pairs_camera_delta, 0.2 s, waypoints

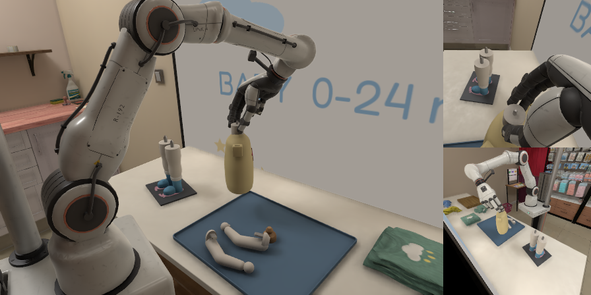R 53 -74 953, -34 91 21, -32 -33 89, 32, tips 21 38 177, 33 91 178, 8 92 178, -14 60 80, -31 60 73. Base. Camera 618, -6 -93 -37

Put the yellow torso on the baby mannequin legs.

position x=-18 y=-28 z=-2 rotation rx=+0.9 ry=+8.4 rz=+3.0 grip=-15 thumb thumb_x=+3 thumb_y=+32 thumb_z=-10 index index_x=-2 index_y=-17 index_z=-5 middle middle_x=+0 middle_y=-15 middle_z=-6 ring ring_x=+0 ring_y=+0 ring_z=+0 little little_x=+1 little_y=+0 little_z=+0 | base forward=+0 left=+0 turn_left=+0.0
